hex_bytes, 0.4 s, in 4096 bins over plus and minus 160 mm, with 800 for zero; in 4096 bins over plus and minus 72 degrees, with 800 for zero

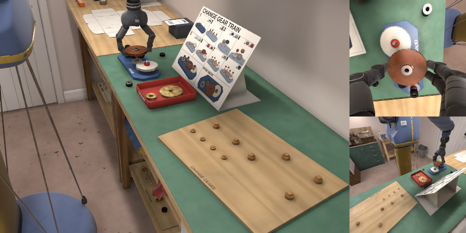R -167 612 1505, -1 100 1, -98 0 -19, 92, tips 0 -60 177, 15 54 178, -15 55 178. Base. Camera 1571, 0 54 84, 100 -1 0

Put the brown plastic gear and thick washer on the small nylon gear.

8028088557FC8037F37EA800800800800800800800800800800800800
